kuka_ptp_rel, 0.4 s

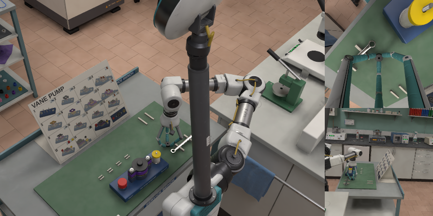R joints 121 72 -101 126 -80 94 -145, 402 -259 25, 0 0 -100, 95 32 0, 20, tips 0 -16 199, 15 8 199, -14 8 199. Torso joints 211. Camera -281 596 1375, 45 -53 -72, -73 -68 5

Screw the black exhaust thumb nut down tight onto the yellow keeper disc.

PTP_REL {A1 3.36, A2 -0.59, A3 -0.21, A4 -0.70, A5 2.65, A6 1.78, A7 0.01}
GRIP(4.3)
SET_thumb({thumb_x 0.0, thumb_y 2.3, thumb_z -0.2})
SET_index({index_x -2.5, index_y -1.1, index_z -0.3})
SET_middle({middle_x 0.1, middle_y -1.3, middle_z 0.2})
